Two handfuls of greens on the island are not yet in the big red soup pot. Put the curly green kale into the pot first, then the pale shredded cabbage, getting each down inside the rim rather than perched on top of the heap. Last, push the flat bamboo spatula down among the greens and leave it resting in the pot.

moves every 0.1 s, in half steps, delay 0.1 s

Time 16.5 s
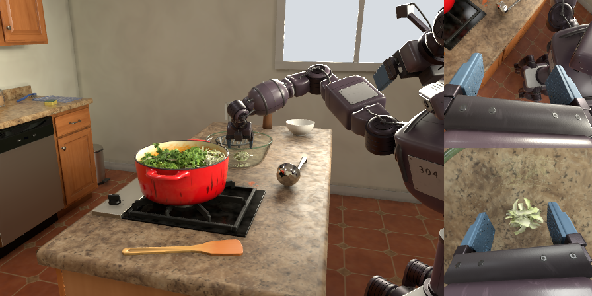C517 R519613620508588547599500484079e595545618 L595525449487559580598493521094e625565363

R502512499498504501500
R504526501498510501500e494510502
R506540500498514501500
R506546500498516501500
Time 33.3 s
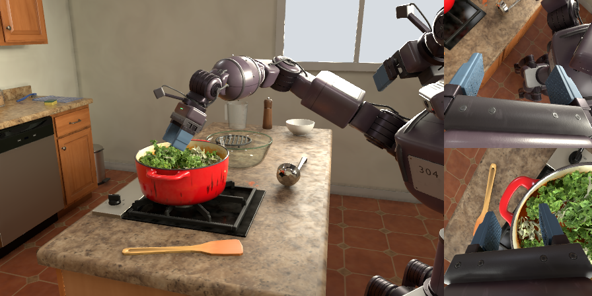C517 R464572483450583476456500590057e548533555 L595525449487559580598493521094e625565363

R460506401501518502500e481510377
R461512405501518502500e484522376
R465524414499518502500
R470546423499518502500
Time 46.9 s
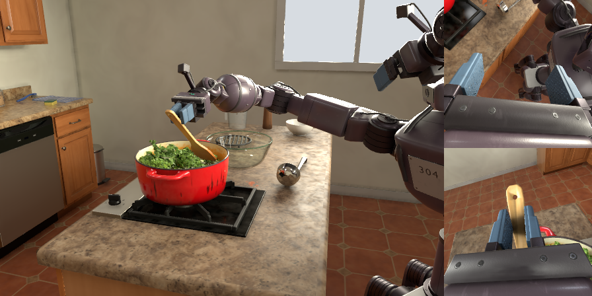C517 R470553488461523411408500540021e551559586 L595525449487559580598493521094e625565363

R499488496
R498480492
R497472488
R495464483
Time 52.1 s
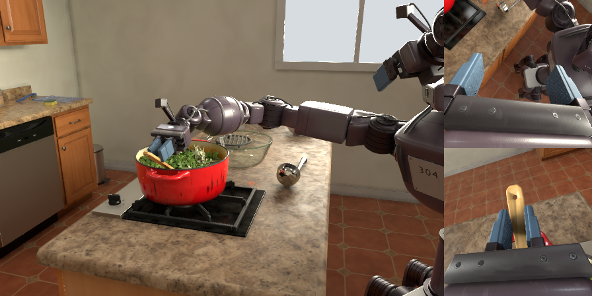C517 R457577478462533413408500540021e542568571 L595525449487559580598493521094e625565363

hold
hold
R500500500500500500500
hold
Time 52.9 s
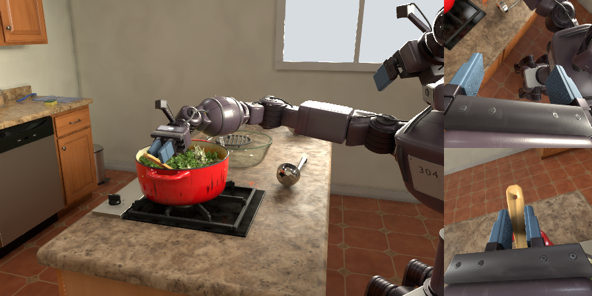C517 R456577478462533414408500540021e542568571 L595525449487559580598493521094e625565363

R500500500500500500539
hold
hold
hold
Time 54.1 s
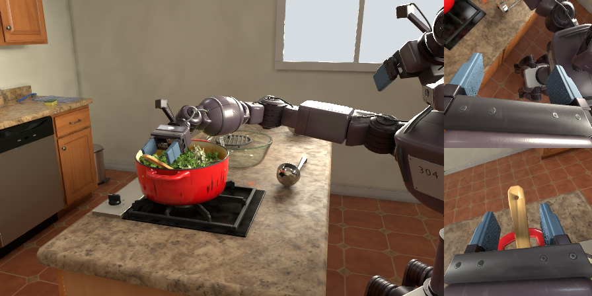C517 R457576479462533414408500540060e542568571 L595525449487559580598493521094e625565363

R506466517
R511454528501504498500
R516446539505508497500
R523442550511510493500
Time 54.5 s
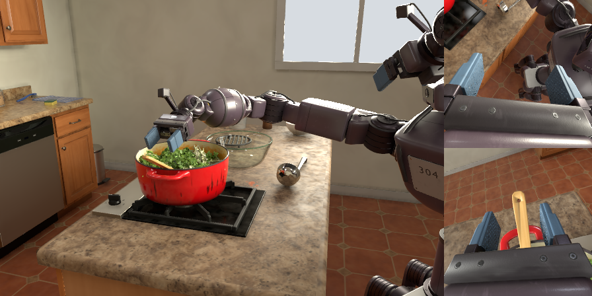C517 R459567484460535415410500543060e545562576 L595525449487559580598493521094e625565363

R527442557516514490500
R529442565517518487500
R532440568517518487500
R533440570519518487500
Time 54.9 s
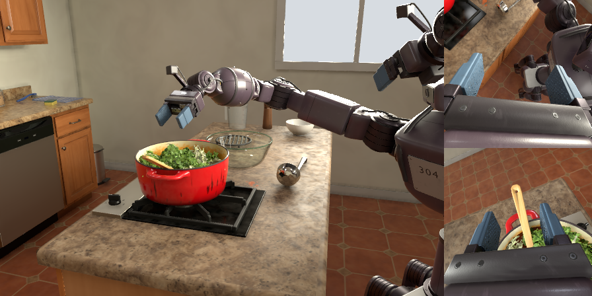C517 R466554497454548425415502553060e553552585 L595525449487559580598493521094e625565363

R532440568520518489500
R529446563518518489500
R526454553516516490500
R518466539513510493500
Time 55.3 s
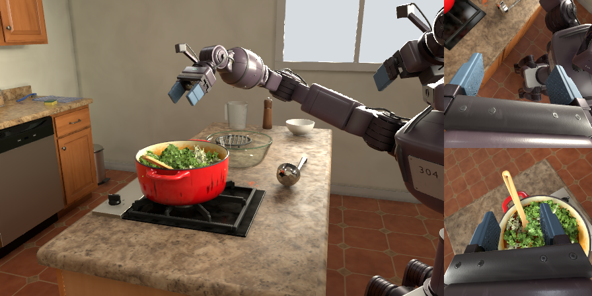C517 R472543511449561439423501564060e558547590 L595525449487559580598493521094e625565363

R510478524507506494500
R505490511503504497500
hold
hold
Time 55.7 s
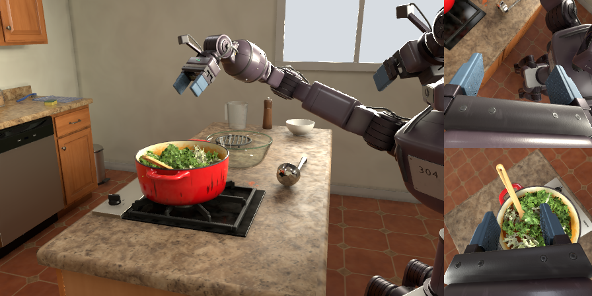C517 R474540515449564443426500567060e559546590 L595525449487559580598493521094e625565363

hold
R500500500
hold
hold
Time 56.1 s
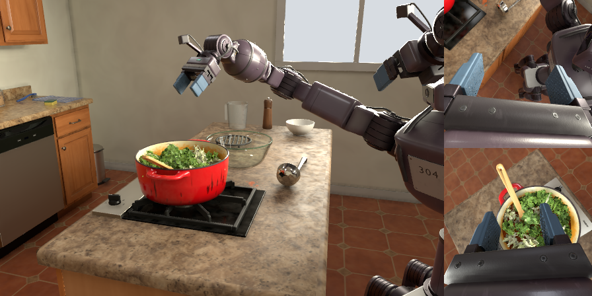C517 R474540515449564443426500567060e559546590 L595525449487559580598493521094e625565363

hold
hold
hold
hold
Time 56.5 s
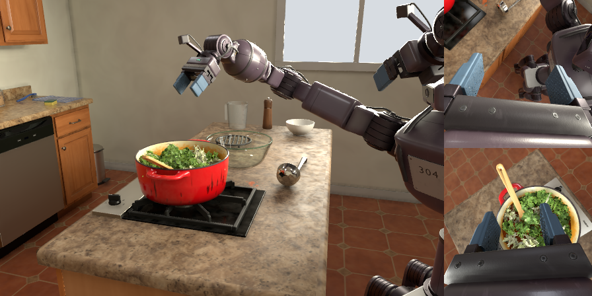C517 R474540515449564443426500567060e559546590 L595525449487559580598493521094e625565363

hold
hold
hold
hold
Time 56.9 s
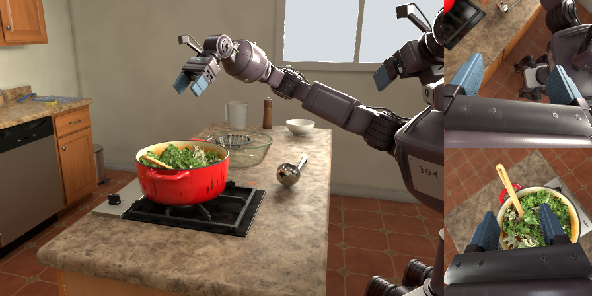C517 R474540515449564443426500567060e559546590 L595525449487559580598493521094e625565363

hold
hold
hold
hold
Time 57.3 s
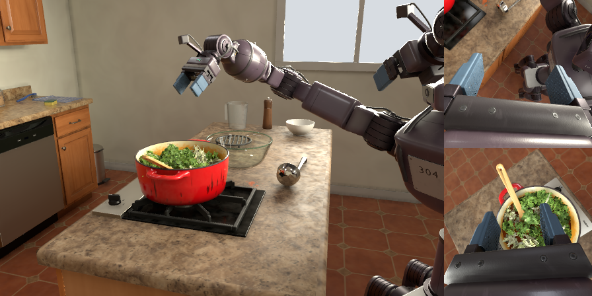C517 R474540515449564443426500567060e559546590 L595525449487559580598493521094e625565363

hold
hold
hold
hold
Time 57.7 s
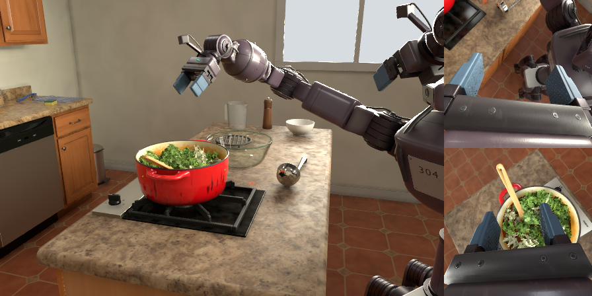C517 R474540515449564443426500567060e559546590 L595525449487559580598493521094e625565363

hold
hold
hold
hold
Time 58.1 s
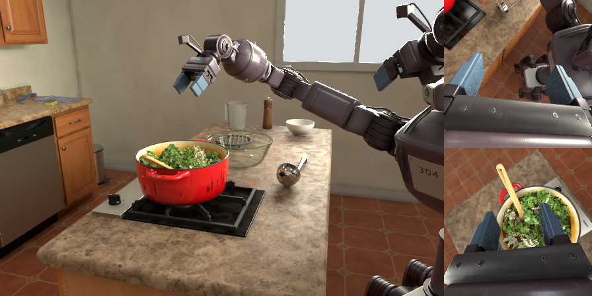C517 R474540515449564443426500567060e559546590 L595525449487559580598493521094e625565363

hold
hold
hold
hold
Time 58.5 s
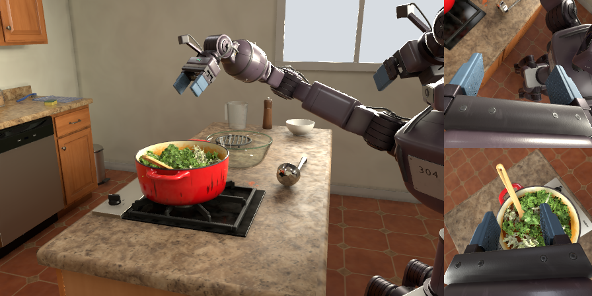C517 R474540515449564443426500567060e559546590 L595525449487559580598493521094e625565363

hold
hold
hold
hold
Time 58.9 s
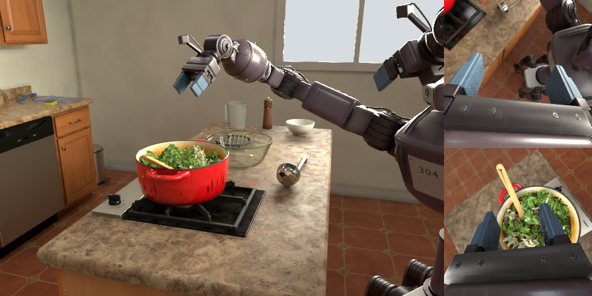C517 R474540515449564443426500567060e559546590 L595525449487559580598493521094e625565363

hold
hold
hold
hold
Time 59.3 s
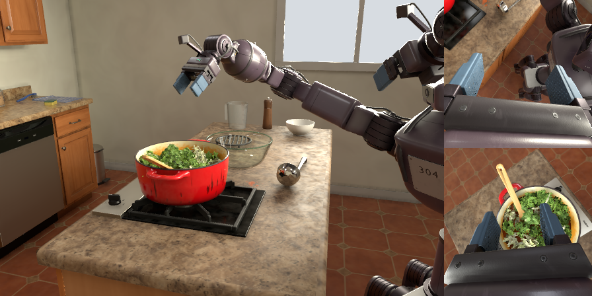C517 R474540515449564443426500567060e559546590 L595525449487559580598493521094e625565363

hold
hold
hold
hold
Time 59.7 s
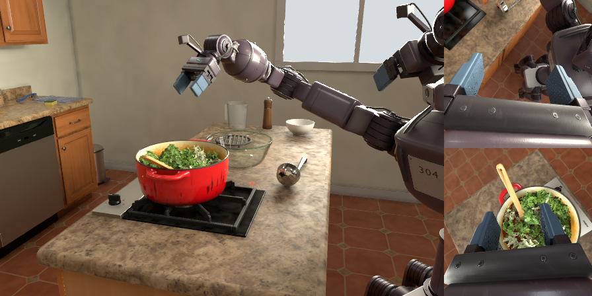C517 R474540515449564443426500567060e559546590 L595525449487559580598493521094e625565363

hold
hold
hold
hold
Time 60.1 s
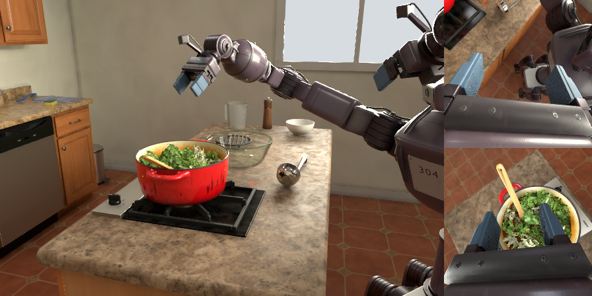C517 R474540515449564443426500567060e559546590 L595525449487559580598493521094e625565363

hold
hold
hold
hold
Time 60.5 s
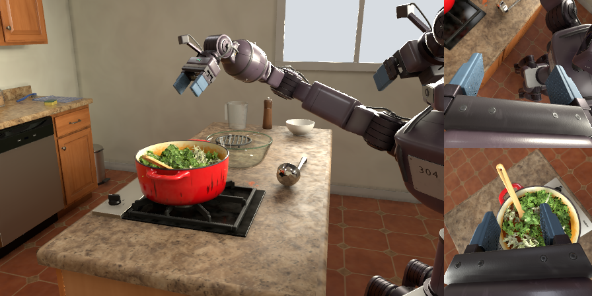C517 R474540515449564443426500567060e559546590 L595525449487559580598493521094e625565363

hold
hold
hold
hold
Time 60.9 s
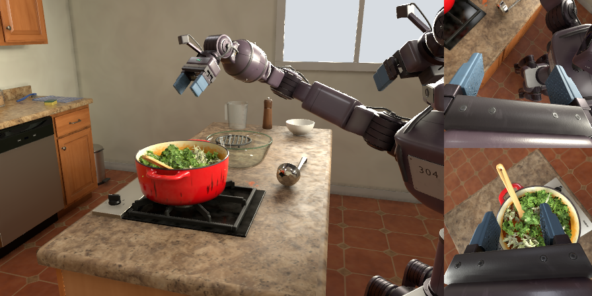C517 R474540515449564443426500567060e559546590 L595525449487559580598493521094e625565363

hold
hold
hold
hold
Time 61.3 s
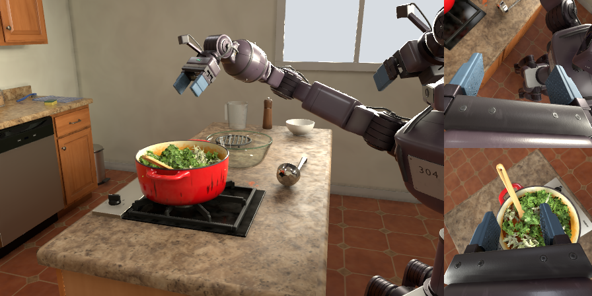C517 R474540515449564443426500567060e559546590 L595525449487559580598493521094e625565363

hold
hold
hold
hold
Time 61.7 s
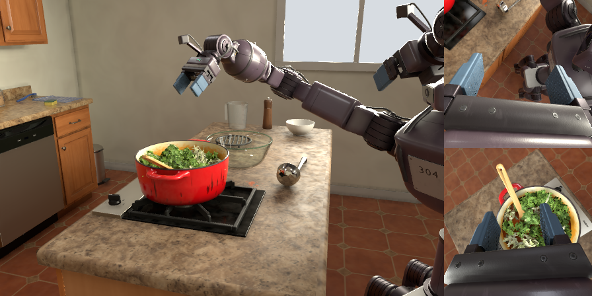C517 R474540515449564443426500567060e559546590 L595525449487559580598493521094e625565363

hold
hold
hold
hold
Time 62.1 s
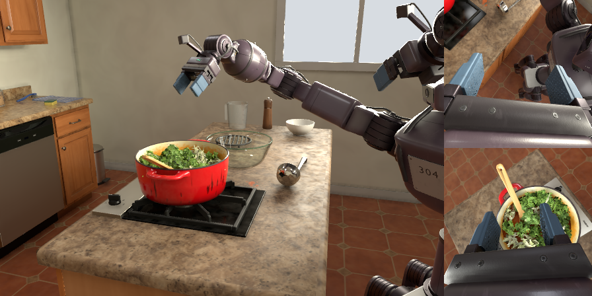C517 R474540515449564443426500567060e559546590 L595525449487559580598493521094e625565363

hold
hold
hold
hold
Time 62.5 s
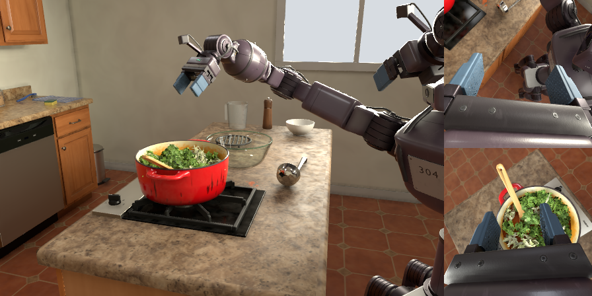C517 R474540515449564443426500567060e559546590 L595525449487559580598493521094e625565363

hold
hold
hold
hold
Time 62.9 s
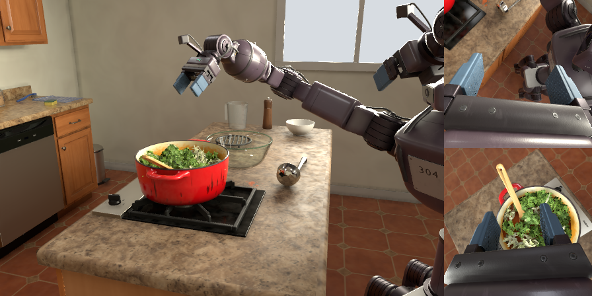C517 R474540515449564443426500567060e559546590 L595525449487559580598493521094e625565363

hold
hold
hold
hold
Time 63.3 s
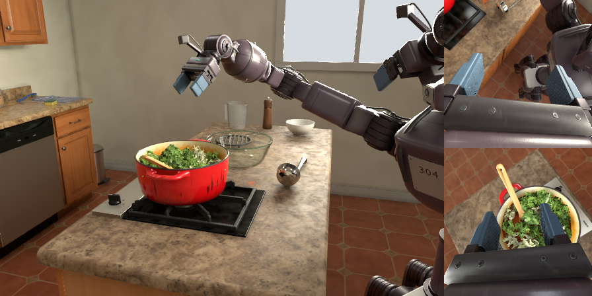C517 R474540515449564443426500567060e559546590 L595525449487559580598493521094e625565363

hold
hold
hold
hold
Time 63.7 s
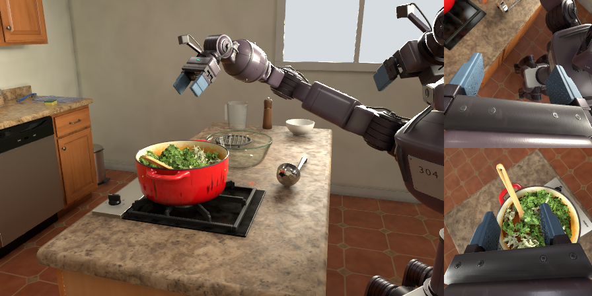C517 R474540515449564443426500567060e559546590 L595525449487559580598493521094e625565363

hold
hold
hold
hold
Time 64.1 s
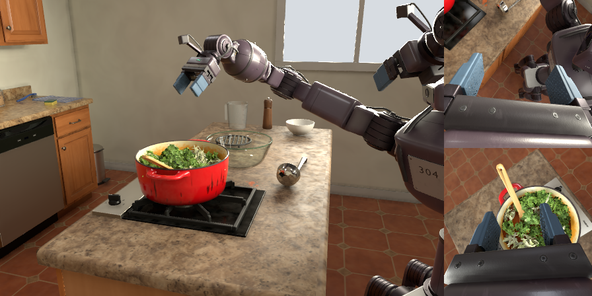C517 R474540515449564443426500567060e559546590 L595525449487559580598493521094e625565363

hold
hold
hold
hold
